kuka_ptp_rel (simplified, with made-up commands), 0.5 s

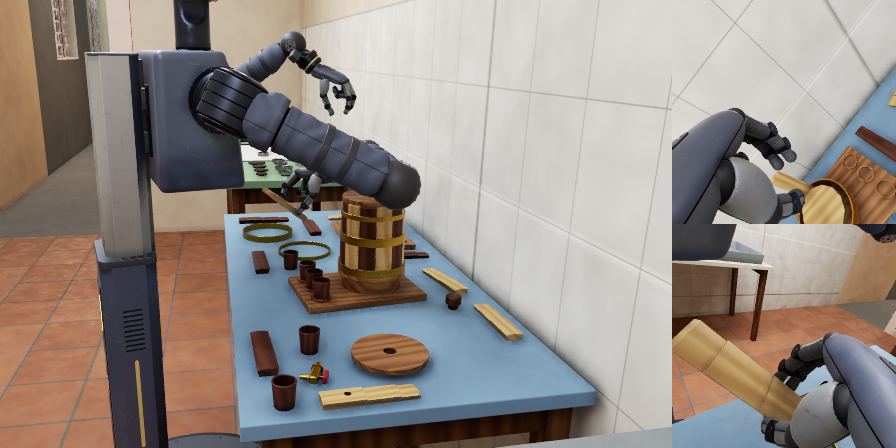R joints 62 21 -81 99 120 -70 -44, 287 63 201, -52 3 -85, -42 86 29, 33, tips 16 22 124, 24 70 125, 6 70 125, -10 42 56, -22 42 51. L joints 60 68 -31 113 83 -77 4, 519 305 406, 17 -1 -99, -83 53 -15, 27, tips 15 -26 125, 24 -68 126, 6 -68 125, -10 -40 66, -21 -40 59. Torso joints 732. Base. Camera -213 -1278 559, 40 87 -27, 91 -41 2

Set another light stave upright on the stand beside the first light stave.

R: PTP_REL {A1 5.01, A2 -8.98, A3 3.21, A4 -22.63, A5 10.89, A6 0.86, A7 18.01}
R: GRIP(18.0)
L: PTP_REL {A1 8.65, A2 -4.40, A3 -0.69, A4 12.44, A5 -4.95, A6 -8.92, A7 18.67}
L: GRIP(26.8)
